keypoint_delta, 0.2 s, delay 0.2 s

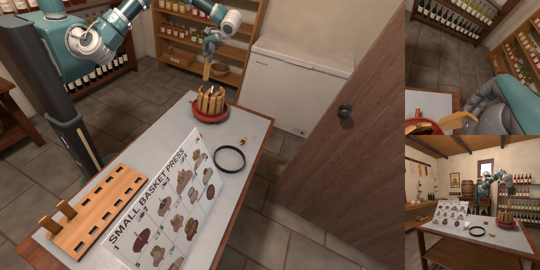R 65 430 932, 0 100 3, -54 -3 84, 6, tips 14 34 124, 23 55 125, 6 55 125, -10 43 56, -22 41 51. Base. Camera 1549, 6 72 69, 100 -8 0

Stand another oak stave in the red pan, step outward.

R496510499501500507507501497t501512496i499494498m500494497r500500500l501499500 B500500500
